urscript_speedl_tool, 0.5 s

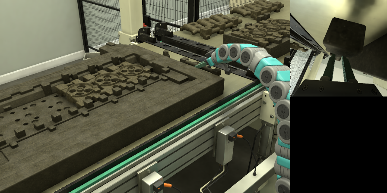R 240 682 1526, -46 55 70, -74 20 -64, 20. Camera 917, -2 49 87, 100 5 0

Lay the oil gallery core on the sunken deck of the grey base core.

speedl(in_tool([-0.004, -0.002, -0.006, 0.00, 0.00, 0.00]), a=5)
rq_move(255)
